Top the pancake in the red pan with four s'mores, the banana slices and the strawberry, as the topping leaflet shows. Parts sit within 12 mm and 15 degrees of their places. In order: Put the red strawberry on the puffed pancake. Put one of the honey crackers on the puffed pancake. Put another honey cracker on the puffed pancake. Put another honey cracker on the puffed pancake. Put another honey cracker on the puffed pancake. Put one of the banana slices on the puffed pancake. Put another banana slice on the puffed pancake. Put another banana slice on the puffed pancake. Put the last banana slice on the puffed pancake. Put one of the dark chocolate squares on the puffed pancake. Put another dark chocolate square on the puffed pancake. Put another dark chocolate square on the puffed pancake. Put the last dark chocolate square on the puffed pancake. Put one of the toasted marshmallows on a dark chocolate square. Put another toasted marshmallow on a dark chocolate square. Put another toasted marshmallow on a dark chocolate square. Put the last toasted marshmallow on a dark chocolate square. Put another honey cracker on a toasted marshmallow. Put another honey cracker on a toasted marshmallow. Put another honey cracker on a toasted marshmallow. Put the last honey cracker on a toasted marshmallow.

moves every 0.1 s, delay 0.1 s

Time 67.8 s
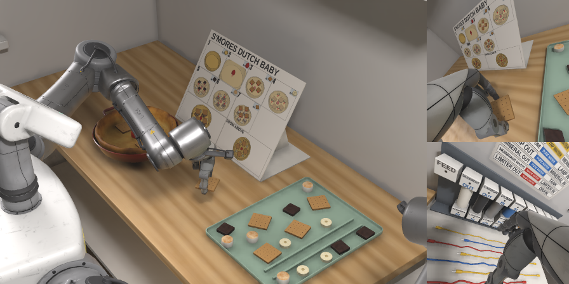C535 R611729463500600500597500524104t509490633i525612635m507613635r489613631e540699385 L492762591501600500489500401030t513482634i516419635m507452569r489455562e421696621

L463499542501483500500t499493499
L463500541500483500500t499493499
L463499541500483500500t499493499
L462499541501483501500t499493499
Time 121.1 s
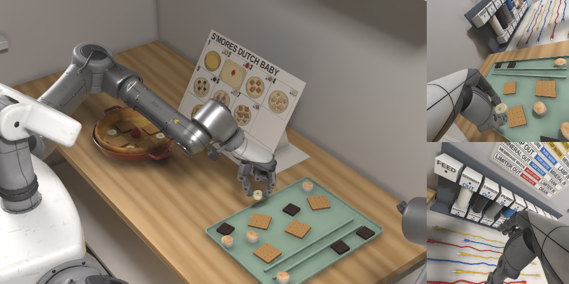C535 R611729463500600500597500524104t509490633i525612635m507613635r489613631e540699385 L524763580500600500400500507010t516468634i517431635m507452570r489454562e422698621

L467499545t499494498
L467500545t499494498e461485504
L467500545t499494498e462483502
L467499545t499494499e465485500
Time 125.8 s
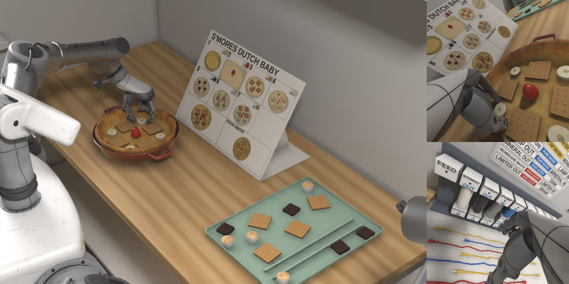C535 R611729464500600500597500524104t509490633i525612635m507613635r489613631e540699385 L442780690500600500400500507019t514474634i517425635m507452570r489454562e380697623

Lm500501504r500501504
L500497499
L500488498m500500502r500500502
L501477497i500499500m500500502r500501503
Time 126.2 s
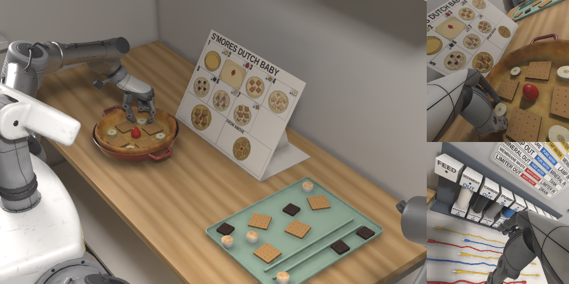C535 R611729464500600500597500524104t509490633i525612635m507613635r489613631e540699385 L442780690500600500400500507019t514474634i517425635m507453574r489455566e380697623

L508466490m500500502r500501504e496478498
L517461481i500499500m499500502r500501504e494474497
L527468471500502500500t500501500m499500502
L535480463499505500500i500499500m500500502
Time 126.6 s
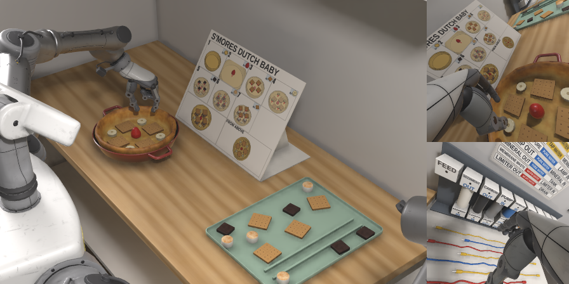C535 R611729463500600500597500524104t509490633i525612635m507613635r489613631e540699385 L447766685500600501400500507020t514474634i517424635m507453576r489457570e377689622

L540490460499507500500m500500502
L541496460500508500500t500501500i500499500m500500502
L540498459500508499500t500501500m500500502
L539498458500508499500t500502500i500499500e516500503
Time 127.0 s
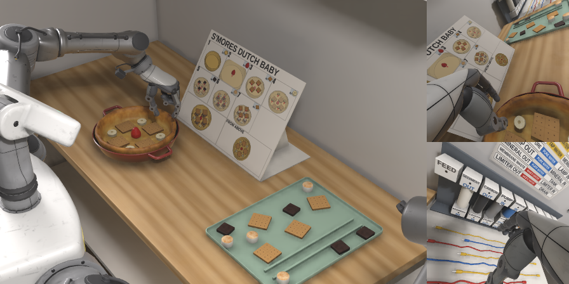C535 R611729464500600500597500524104t509490633i525612635m507613635r489613631e540699385 L465763669499600500402499518021t514475634i517423635m507453579r489457571e377685622

L539498459500508499500r500500501e521501504
L540499459500509500500t500502500i500498500e524505504
L540500460500508500500e525505503
L540499459500508500500e529504503
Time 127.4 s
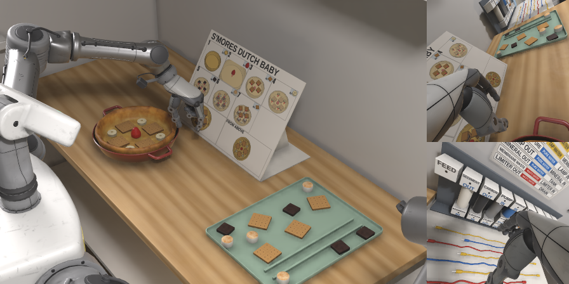C535 R611729463500600500597500524104t509490633i525612635m507613635r489613631e540699385 L482763652499600500405499530024t514477634i517421635m507453580r489457572e384685623

L540499459499508499500t500501500e530505502
L540499459499508499500t500501500i500499500
L539499459500509499500t500501500
L539499459500509500500t500501500
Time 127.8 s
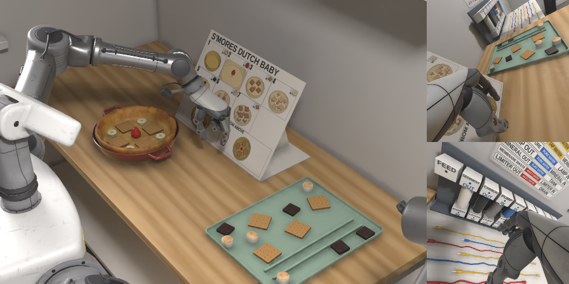C535 R611729463500600500597500524104t509490633i525612635m507613635r489613631e540699385 L500763635500600500409500541026t514478634i517420635m507453580r489457572e396687624

L540498459500508500500e541506497
L540499460500508499500e542505495
L539499459500508499500e542506493
L539499459500508499500e544508491
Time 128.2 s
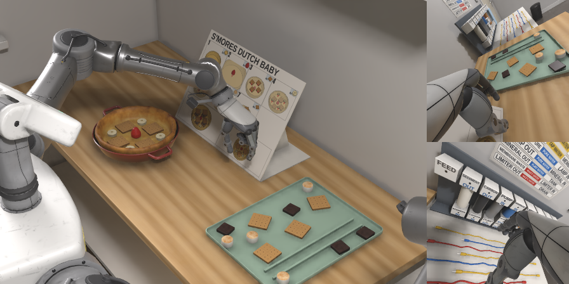C535 R611729463500600500597500524104t509490633i525612635m507613635r489613631e540699385 L518763618500600500415500552026t514479634i517420635m507453580r489457572e411689623

L539500460500508499500e545508488
L539502460500508500500
L539506460500507500500
L538509461500506499500
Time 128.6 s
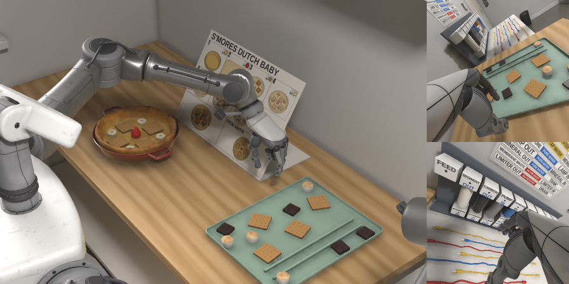C535 R611729463500600500597500524104t509490633i525612635m507613635r489613631e540699385 L538764599499600499422500563026t514479634i517420635m507453580r489457572e435693617

L531517468e538514481
L523523475
L513522486
L504517495
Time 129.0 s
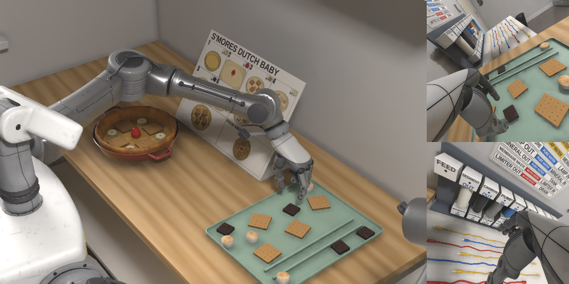C535 R611729463500600500597500524104t509490633i525612635m507613635r489613631e540700385 L548772588499600499424500565026t514479634i517420635m507453580r489457572e445698611

L499510500
hold
hold
L498499500
